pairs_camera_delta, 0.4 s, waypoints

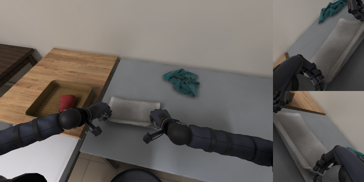R 88 161 629, -3 53 85, -29 -81 50, 2, tips 16 41 122, 21 58 125, 4 58 125, -12 54 122, -28 55 109. L -154 134 651, 6 54 84, -53 73 -43, 1, tips 16 -41 122, 21 -58 126, 4 -56 125, -12 -52 122, -28 -54 110. Base. Head 4 52. Camera 1448, 0 -62 -79

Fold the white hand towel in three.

R: position x=+4 y=-25 z=-6 rotation rx=+2.8 ry=+0.2 rz=+1.0 grip=-2 thumb thumb_x=+0 thumb_y=+12 thumb_z=-4 index index_x=+0 index_y=-8 index_z=-3 middle middle_x=+0 middle_y=-4 middle_z=-1 ring ring_x=+0 ring_y=-1 ring_z=+0 little little_x=+0 little_y=+0 little_z=+0 | L: position x=+4 y=-25 z=-6 rotation rx=+2.5 ry=+2.9 rz=+1.4 grip=-1 thumb thumb_x=+1 thumb_y=-12 thumb_z=-4 index index_x=-1 index_y=+10 index_z=-3 middle middle_x=+0 middle_y=+4 middle_z=-1 ring ring_x=+0 ring_y=+0 ring_z=+0 little little_x=+0 little_y=+0 little_z=+0 | base forward=+0 left=+0 turn_left=+0.0 | head pan=+0.0 tilt=-0.1
